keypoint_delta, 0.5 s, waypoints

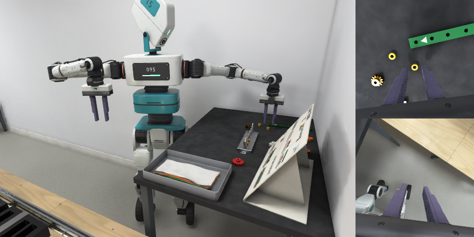R -380 356 983, -1 100 0, -100 -1 8, 40. L 537 489 1209, 0 100 0, 89 0 -46, 34. Base. Camera 538, -1 35 94, 100 3 0

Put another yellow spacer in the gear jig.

R500500500 L499534499500500501500500501 B500500500
